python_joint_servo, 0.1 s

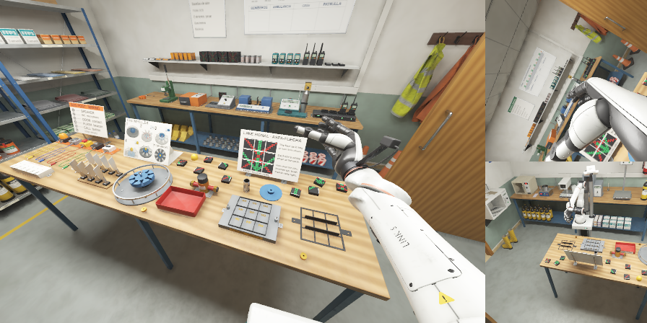R joints 12 -29 139 120 40 -45, 578 61 508, 62 77 16, 78 -61 -10, 136, tips 21 -15 175, 30 149 177, 6 149 178, -18 150 173, -40 147 146. Torso joints 530. Base. Camera 25 178 732, 79 18 -59, 23 -97 0
arm.servo_j([0.204, -0.511, 2.431, 2.093, 0.705, -0.779])
arm.gripper.move(0.136)
arm.move_thumb(0.021, -0.015, 0.175)
arm.move_index(0.030, 0.149, 0.177)
arm.move_middle(0.006, 0.149, 0.178)
arm.move_ring(-0.018, 0.150, 0.173)
arm.move_little(-0.040, 0.147, 0.146)
torso.move(0.530)
base.move(0.000, 0.000, 0.000)

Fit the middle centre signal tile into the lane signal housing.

arm.servo_j([0.205, -0.512, 2.431, 2.092, 0.705, -0.778])
arm.move_index(0.030, 0.148, 0.177)
base.move(0.018, 0.044, -0.058)
